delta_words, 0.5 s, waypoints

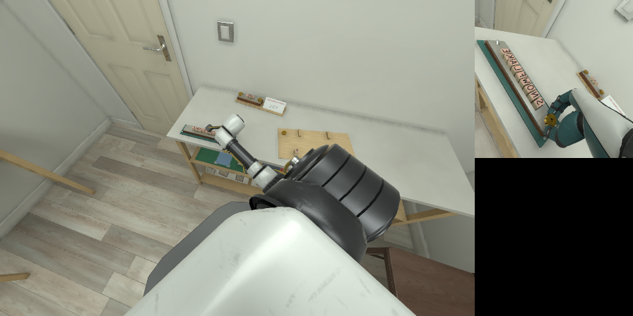R -43 665 541, -1 100 -1, -13 0 99, 20, tips 15 30 124, 24 66 125, 6 65 125, -10 41 57, -22 41 51. Base. Head -43 58. Camera 708, 0 85 52, 100 0 0

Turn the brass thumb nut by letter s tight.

R up 1 away 1 cw 67 tipright 1 close 14t501513496i499492498m500494497r499501499l501499501 B500500500
